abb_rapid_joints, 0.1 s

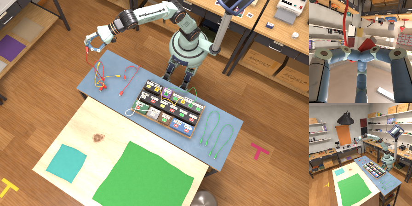R joints 22 18 45 -18 44 -45, 640 -306 617, 75 -56 -37, 66 66 36, 0, tips 0 -8 133, 6 3 130, -6 7 134. Torso joints 255. Base. Camera 1095 351 1626, -34 -18 -92, -52 85 2
MoveAbsJ [22.3,17.5,45.0,-18.0,43.5,-45.5], vmax, fine, tool0;
g_MoveTo 0.1;
Set_thumb [0.0,-7.8,132.9];
Set_index [6.4,3.4,129.7];
Set_middle [-6.0,6.9,133.8];
Set_torso [255.3];
Set_base [0.0,0.0,0.0];

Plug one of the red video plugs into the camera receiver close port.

g_MoveTo 0.0;
Set_thumb [0.0,3.2,124.5];
Set_index [-3.6,-1.6,121.7];
Set_middle [8.1,-4.8,120.2];
Set_base [-0.1,0.1,0.0];
